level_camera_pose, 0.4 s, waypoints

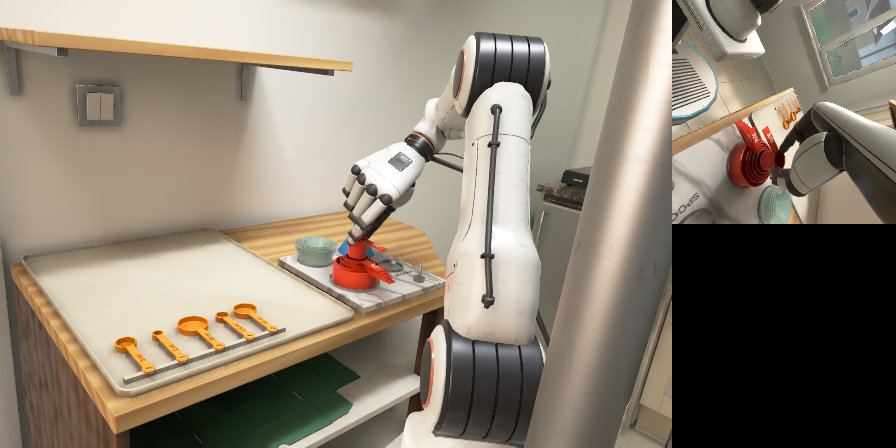R 80 326 986, -39 90 19, -51 -4 -86, 18, tips 22 39 176, 22 93 178, 9 63 91, -15 60 82, -31 59 74. Base. Camera 1328, 3 30 95, 100 -9 0
R520581497461590519449496414018t500500500i500500500m500500500r500500500l500500500 B500500500

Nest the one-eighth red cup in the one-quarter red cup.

R520588497461590519449496414003t500506499i500495499m500499501l501500500
